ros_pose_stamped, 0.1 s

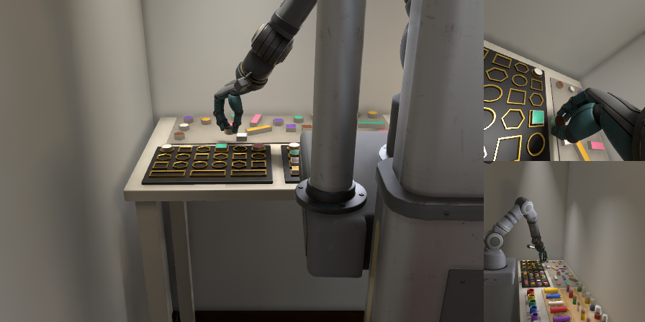R 371 329 54, 0 1 -100, 63 78 1, 17, tips 13 24 105, 18 54 106, 4 54 105. Base. Camera -618 224 430, 91 7 -42, 7 -100 -2
pose: {position: {x: 0.3712, y: 0.3294, z: 0.0537}, orientation: {x: 0.335, y: 0.942, z: 0.004, w: 0.000}}
gripper: {position: 0.0168}
thumb: {thumb_x: 0.0126, thumb_y: 0.0245, thumb_z: 0.1046}
index: {index_x: 0.0180, index_y: 0.0537, index_z: 0.1057}
middle: {middle_x: 0.0035, middle_y: 0.0539, middle_z: 0.1050}
base: {forward: 0.0000, left: 0.0000, turn_left: 0.000}

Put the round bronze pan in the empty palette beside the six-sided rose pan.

pose: {position: {x: 0.3504, y: 0.3076, z: 0.0475}, orientation: {x: 0.359, y: 0.933, z: 0.003, w: 0.000}}
gripper: {position: 0.0016}
thumb: {thumb_x: 0.0146, thumb_y: 0.0375, thumb_z: 0.1015}
index: {index_x: 0.0174, index_y: 0.0457, index_z: 0.1033}
middle: {middle_x: 0.0037, middle_y: 0.0503, middle_z: 0.1035}
base: {forward: -0.0001, left: 0.0002, turn_left: 0.000}
